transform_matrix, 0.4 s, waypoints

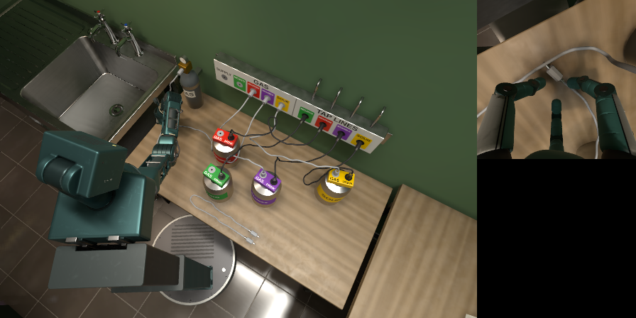R 604 26 45, 10 -5 -99, 6 -100 5, 42, tips 0 -29 152, 25 15 152, -25 15 152. Base. Camera -163 -321 1293, 41 1 -91, -3 -100 -2
matrix: 0.994 0.057 0.096 0.604 0.062 -0.997 -0.049 0.026 0.093 0.055 -0.994 0.045; gripper: 0.042; thumb: 0.000 -0.029 0.152; index: 0.025 0.015 0.152; middle: -0.025 0.015 0.152
base: 0.000 0.000 0.000

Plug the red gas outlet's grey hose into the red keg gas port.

matrix: 0.949 0.298 0.105 0.612 0.302 -0.953 -0.025 0.028 0.092 0.055 -0.994 0.018; middle: -0.025 0.014 0.152
